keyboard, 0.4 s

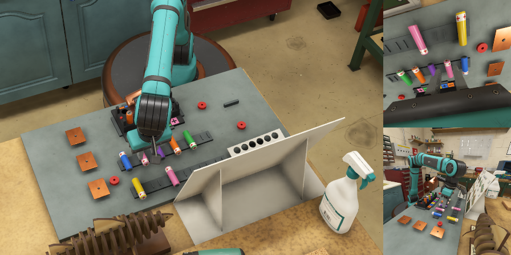R -62 1324 1008, -9 98 19, -90 0 -43, 29. Base. Camera 1411, 4 77 64, 100 -5 0

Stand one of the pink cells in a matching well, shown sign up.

> f13
